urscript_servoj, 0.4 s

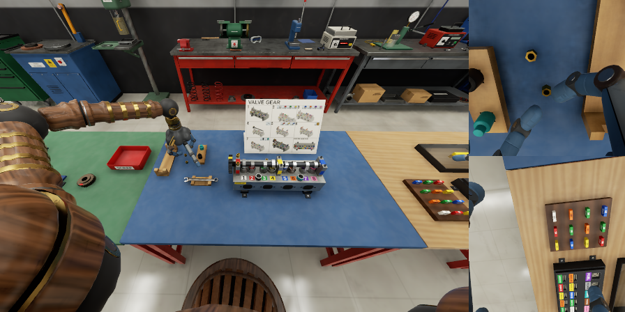R joints 93 107 -95 82 107 -88 30, 500 -796 257, 0 0 -100, 74 -67 0, 195, tips 0 -110 179, 145 0 158, 0 110 179, -146 0 158. L joints 62 94 -107 101 91 -72 2, 663 401 31, 0 0 -100, -80 60 0, 24, tips 0 21 163, 143 0 160, 0 -22 163, -146 0 157. Torso joints 262. Base. Head 10 48. Camera 112 12 685, 65 12 -75, 18 -98 0
servoj([1.6219, 1.8638, -1.6524, 1.4353, 1.8720, -1.5294, 0.5284]) # right
rq_move(0) # right
set_thumb([0.000, -0.110, 0.179]) # right
set_index([0.145, 0.000, 0.158]) # right
set_middle([0.000, 0.110, 0.179]) # right
set_ring([-0.146, 0.000, 0.158]) # right
servoj([1.0769, 1.6465, -1.8751, 1.7639, 1.5915, -1.2551, 0.0334]) # left
rq_move(224) # left
set_thumb([0.000, 0.021, 0.163]) # left
set_index([0.143, 0.000, 0.160]) # left
set_middle([0.000, -0.022, 0.163]) # left
set_ring([-0.146, 0.000, 0.157]) # left
set_torso([0.262])
set_base([0.000, 0.000, 0.0000])
set_head([0.1762, 0.8409])

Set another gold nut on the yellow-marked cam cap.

servoj([1.6226, 1.8602, -1.6553, 1.4381, 1.8687, -1.5251, 0.5297]) # right
set_middle([0.000, 0.109, 0.179]) # right
servoj([1.0626, 1.6087, -1.9164, 1.7517, 1.5346, -1.2236, 0.0522]) # left
set_thumb([0.000, 0.021, 0.162]) # left
set_index([0.147, 0.000, 0.157]) # left
set_ring([-0.146, 0.000, 0.158]) # left
set_torso([0.266])
set_base([0.000, 0.000, -0.0003])
